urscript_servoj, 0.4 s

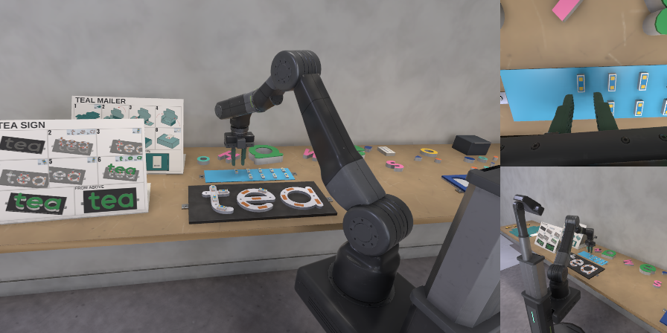R joints -13 54 59 0 68 25, 688 74 55, -1 0 -100, -21 -98 1, 27. Torso joints 439. Base. Camera -325 547 586, 80 -42 -44, -43 -90 6
servoj([-0.2216, 0.9345, 1.0352, -0.0027, 1.1806, 0.4297])
rq_move(193)
set_torso([0.439])
set_base([0.000, 0.000, 0.0000])

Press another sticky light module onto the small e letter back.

servoj([-0.2173, 0.9549, 0.9965, 0.0014, 1.1885, 0.4850])
